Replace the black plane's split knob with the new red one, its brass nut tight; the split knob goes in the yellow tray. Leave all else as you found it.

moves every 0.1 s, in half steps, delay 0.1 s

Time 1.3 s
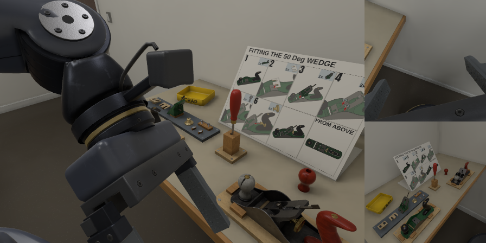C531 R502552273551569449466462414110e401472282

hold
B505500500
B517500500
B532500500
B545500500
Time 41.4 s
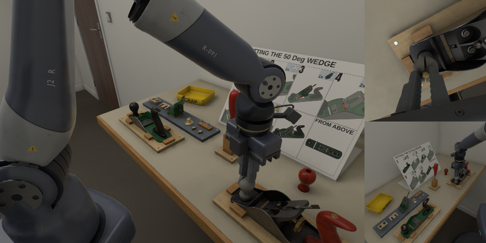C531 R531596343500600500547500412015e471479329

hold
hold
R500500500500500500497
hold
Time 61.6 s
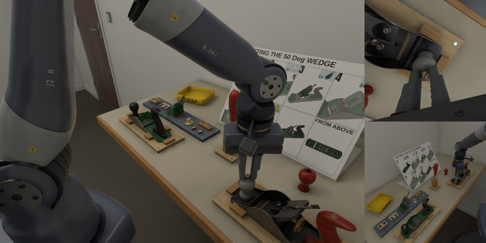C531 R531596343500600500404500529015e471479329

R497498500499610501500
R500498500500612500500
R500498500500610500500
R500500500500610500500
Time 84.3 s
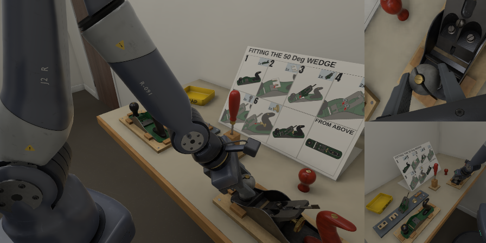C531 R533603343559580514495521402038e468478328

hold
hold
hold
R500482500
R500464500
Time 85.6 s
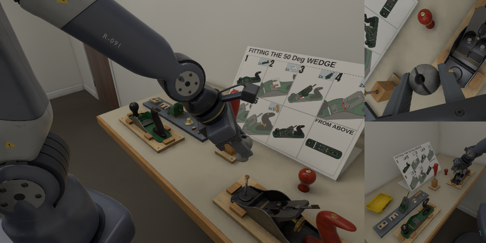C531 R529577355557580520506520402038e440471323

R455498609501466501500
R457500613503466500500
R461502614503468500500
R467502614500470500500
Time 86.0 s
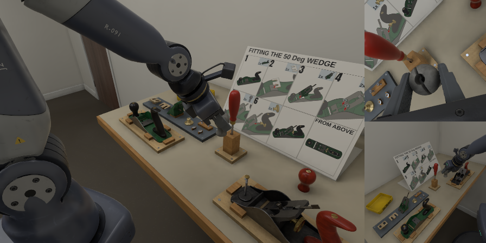C531 R520577378550580533529520407038e441471326

R474502615500472500500
R478502617501474501500
R482502618501476501500
R485500615501478501500
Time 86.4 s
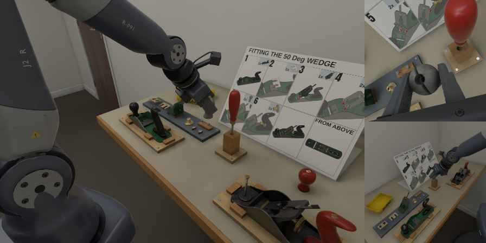C531 R515577403543580542547520414038e448473336

R491500612503480500500
R494502615501482499500
R495502613500484500500
R495500613501486501500
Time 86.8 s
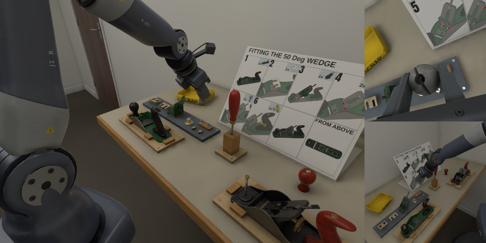C531 R513577427536580548559520422038e453478349

R496500612501486501500
R496500609501486499500
R498500610501488499500
R496500612501490501500
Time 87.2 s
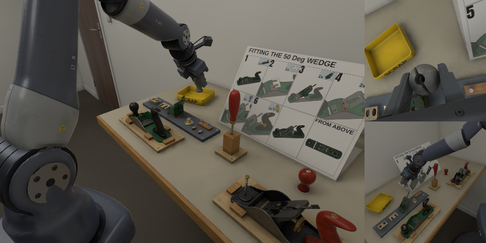C531 R513577452531580551566520428038e458485363

R496500612501490501500
R498498608501490499500
R498500608501490499500
R496504609503492500500
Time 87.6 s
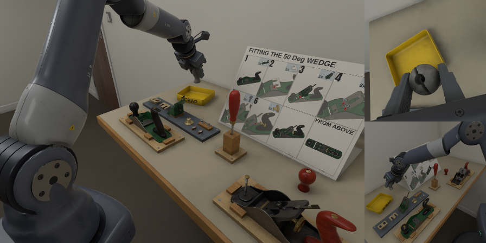C531 R512577476527580553571520433038e461498378

R496520601503492500500
R497540593
R499560571501496499500
R497568550501496499500
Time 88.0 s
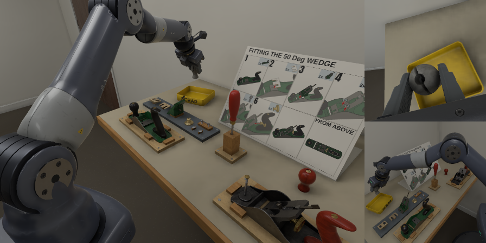C531 R512584498525580554574520436038e464517393

R498562528
R500544511501498501500
R501522501
R501504499
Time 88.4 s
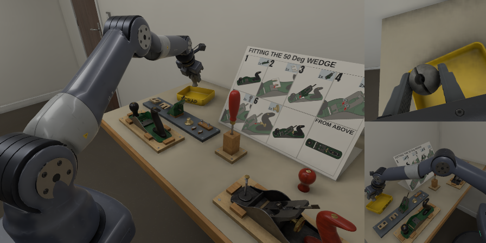C531 R511596504523580555576521438038e465526397

hold
hold
R500498497
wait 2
R501496496
hold
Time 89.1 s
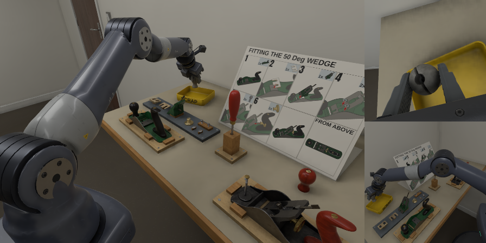C531 R511596504523580555576521438038e465525397

hold
hold
R500510486500502500500
R501522473
R502532463500502500500
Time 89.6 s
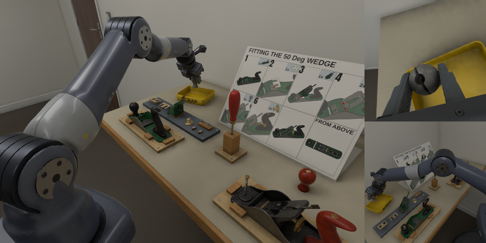C531 R511598502524580555575521438038e465523396

R503536462500502500500
R501534473500502500500
R501526487
R500518494
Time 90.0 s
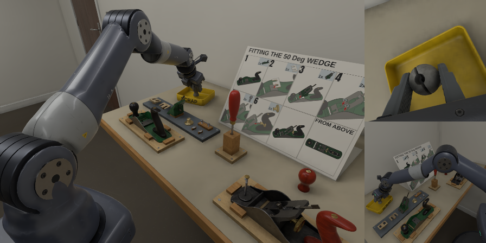C531 R512605496524580555575521437038e466522394

R500510497
hold
hold
hold
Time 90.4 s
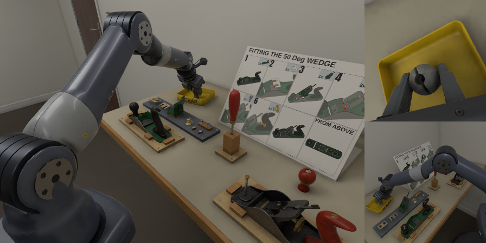C531 R512607496525580555575520437038e466522395

hold
R499500499500500500516
hold
hold
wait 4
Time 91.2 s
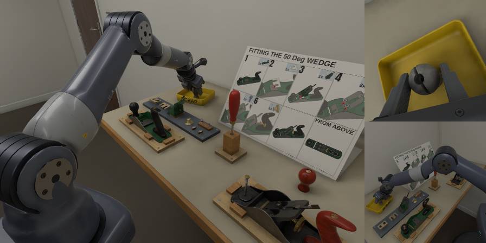C531 R512608496525580555575520437052e466522395

hold
R500488494
R498472490
R495452482
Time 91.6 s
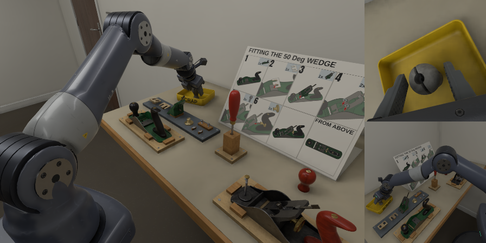C531 R512606495525580555575520437054e466520394

R496432472500502500503
R506428450497504500500
R520438426492508503500
R533450407487512507500
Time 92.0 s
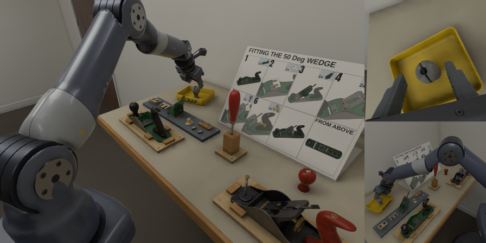C531 R512593487526581553573520435057e464507386

R539456400487512507500
R541460401487512507500
R541462401487514507500
R542464400487516507500
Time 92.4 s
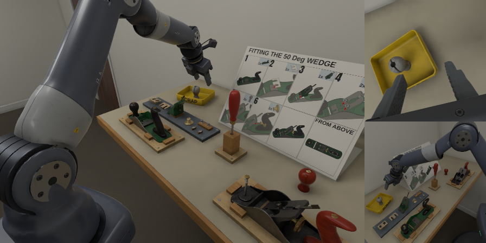C531 R520584466526586543566517427057e466496374

R545462397487516507500
R549466401487518507500
R556474402490520507500
R565482407493520504500
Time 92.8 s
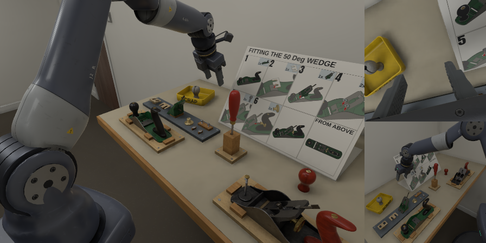C531 R530576445525591532554514417057e468490363

R572488414497520500500
R578492420500520500500
R582496421500520500500
R580498421500520500500
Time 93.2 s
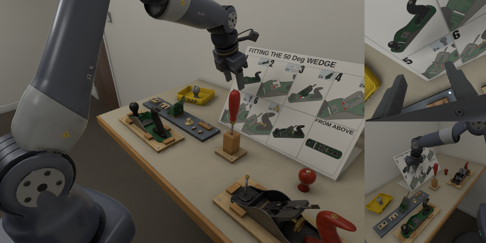C531 R547574426529592527541514410057e473489356

R574500416500520500500
R567498409499522499500
R556498402499522499500
R535498398500520500500
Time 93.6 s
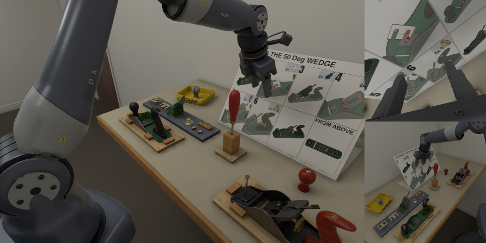C531 R562574407532592522527513405057e478489350

R514498389500520500500
R495500388499518499500
R482508390499518499500
R483520393500518500500
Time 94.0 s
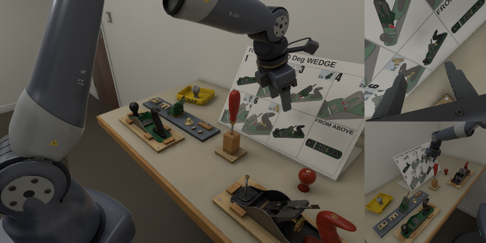C531 R564575384535592517513513402057e475483339

R491530404500516500500
R503542415499516501500
R512552426499516501500
R518558434499514499500
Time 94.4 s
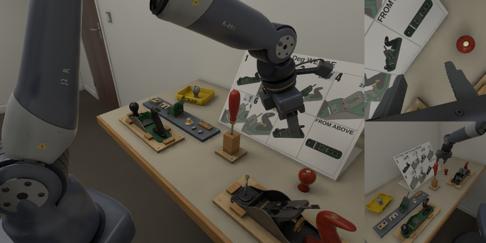C531 R563582364537592513500514401057e476482334

R522560436499514499500
R520554447500512500500
R516542460500510500500
R509524476
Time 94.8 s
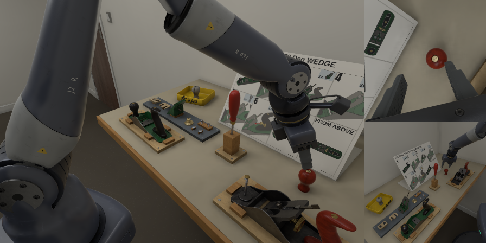C531 R568595351538592509491514401057e483487331

hold
hold
hold
hold
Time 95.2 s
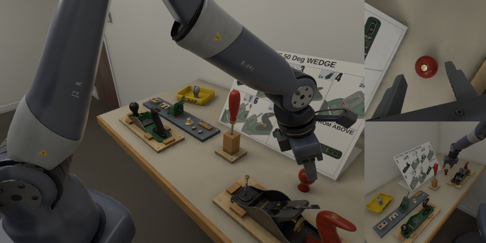C531 R569597349538592509490513401057e484487331

hold
R499500501
R497500503
hold
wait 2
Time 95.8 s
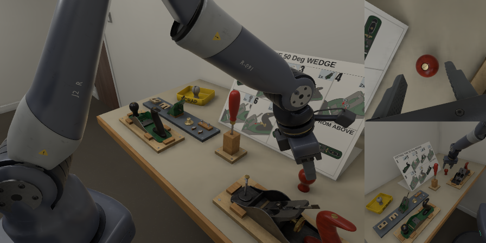C531 R568597350538592508490513401057e484487331

R504514498500502500497
R508530500500502500492
R513540501
R513538501500500500497
R510534501
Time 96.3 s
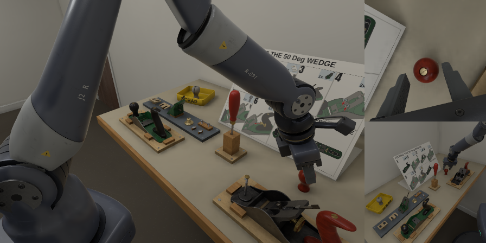C531 R571604350538592508489513402046e490492332

R509528503
R504516501
hold
hold
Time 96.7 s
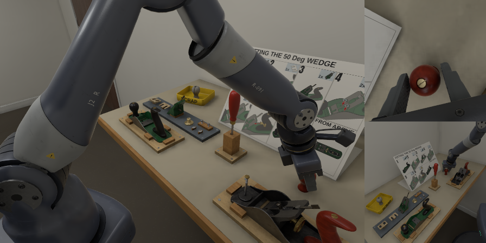C531 R572609350538592508489513402046e493494333

R499498499500500500460
R500498500500500500460
R500498500500500500460
R497498500500500500490
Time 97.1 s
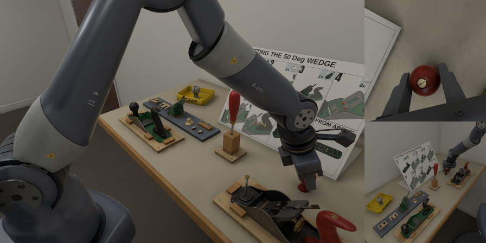C531 R572609350538592508489513402038e493494333

R497498500500500500490
R499498501500500500490
R500498500
hold
hold
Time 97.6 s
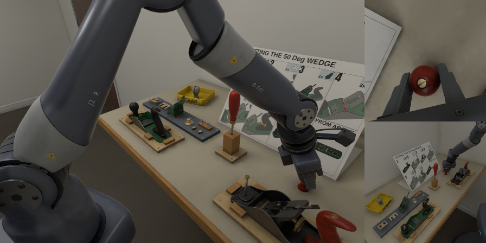C531 R572609350538592508489513402038e493494333

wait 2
R497484500
R497468500
R497444500
R494428497
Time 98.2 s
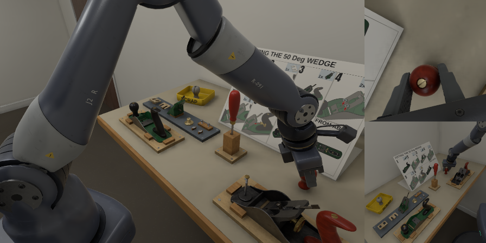C531 R572604350538592508489513402038e489491332

R473426491
R449436485
R429458480
R417476477
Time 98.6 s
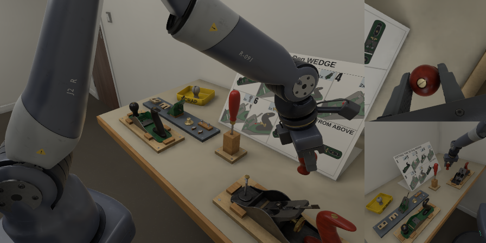C531 R565590348538592508489513402038e476482329

R417486477500502500500
R422488478
R439490483
R460494490
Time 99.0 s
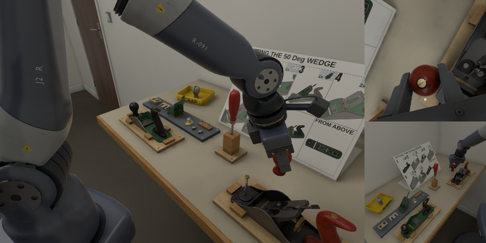C531 R547587343538592508488513402038e463476326

R481498493
hold
hold
hold
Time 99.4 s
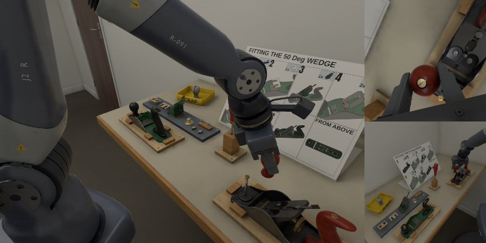C531 R544586342538592508488513402038e461475325

hold
R484500502
R468502502500498500500
R456504503
R455508504500496500500
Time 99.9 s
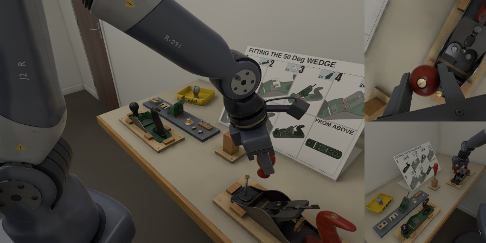C531 R539587342538592508489513402038e457474325

R465510502
R477510501
R490506502
hold
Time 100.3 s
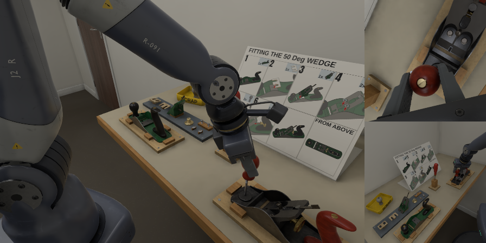C531 R533589343538592509490513401038e455473325

R500500500
hold
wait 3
R501500499
hold
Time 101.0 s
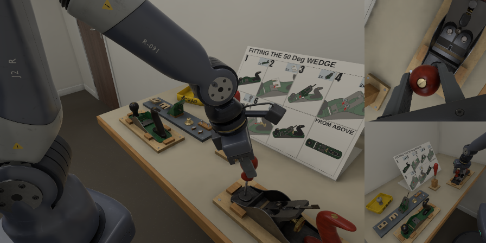C531 R533589343538592509490513401038e455473325

R500500500
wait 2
R500502500
R500504500
R499504499
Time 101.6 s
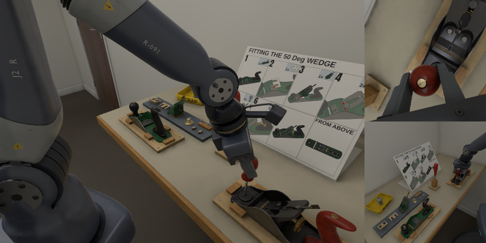C531 R533590343538592509490513401038e455473325

R499504499
R500506500
R500508500
hold
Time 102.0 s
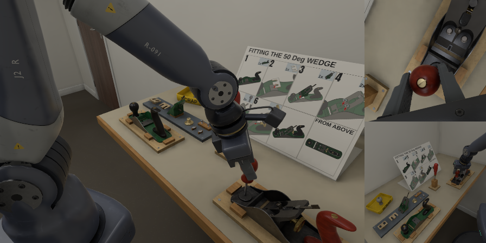C531 R533591343538592509490513401038e456474325

R500502500
hold
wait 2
R500512500
R500526500
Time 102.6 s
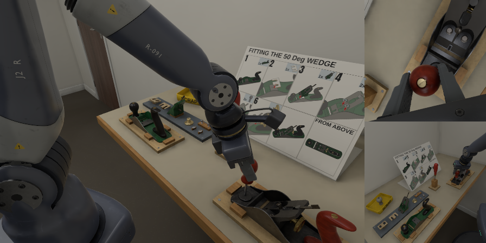C531 R533591343538592509490513401038e458474326

R500536500
R499538499
R497534500
R500524500
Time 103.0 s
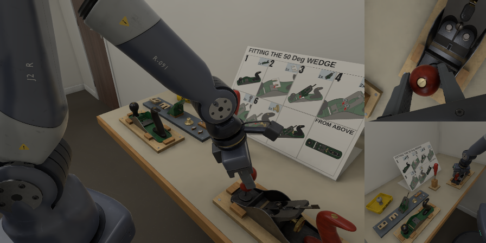C531 R533599343538592509490513401038e464476327

R500516500
R500514500
R500510500
R500508500
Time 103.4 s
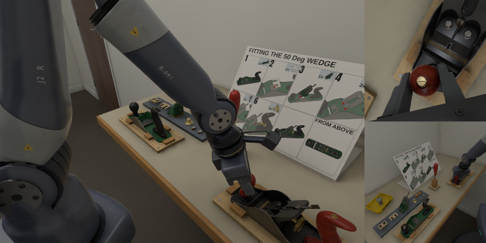C531 R533603343538592509490513401038e467478328

hold
hold
R497502500500500500514
hold
